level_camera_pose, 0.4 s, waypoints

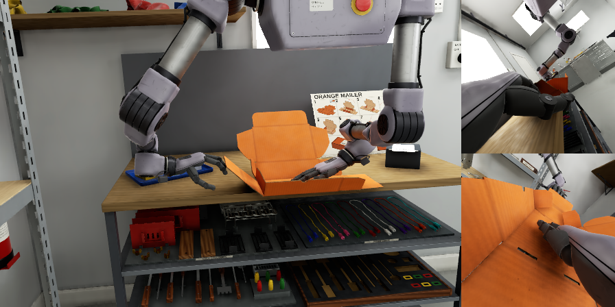R 291 448 1209, -23 97 -7, -97 -23 -3, 29, tips 56 104 74, 30 143 97, 5 154 101, -20 145 97, -44 122 86. L -64 359 1148, 68 72 17, -69 70 -17, 41, tips 77 -28 107, 24 -84 125, 5 -85 126, -14 -84 122, -39 -101 104. Base. Camera 1214, -1 23 97, 100 4 0
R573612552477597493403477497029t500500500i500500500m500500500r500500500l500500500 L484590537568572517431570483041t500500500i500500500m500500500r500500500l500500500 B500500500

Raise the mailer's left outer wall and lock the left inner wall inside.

R575615551486599491401486498015t498500500m500472522r502490510l500499500 L491582535565566538442575469039t500499500m500503498r500499500l500498500
